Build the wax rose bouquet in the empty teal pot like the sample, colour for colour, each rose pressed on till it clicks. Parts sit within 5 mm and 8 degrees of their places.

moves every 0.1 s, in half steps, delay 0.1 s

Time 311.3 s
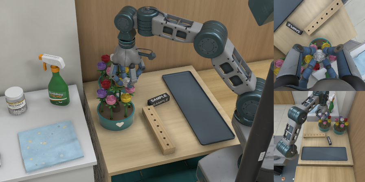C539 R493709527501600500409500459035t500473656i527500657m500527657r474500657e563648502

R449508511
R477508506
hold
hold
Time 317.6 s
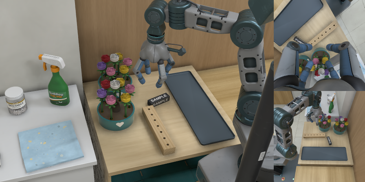C539 R520699518500600500409500459067t500457657i543500657m500543657r457500657e587634494

hold
hold
hold
hold
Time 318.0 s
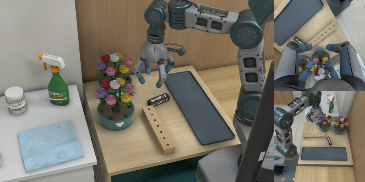C539 R520699518500600500409500459067t500457657i543500657m500543657r457500657e587634494

done
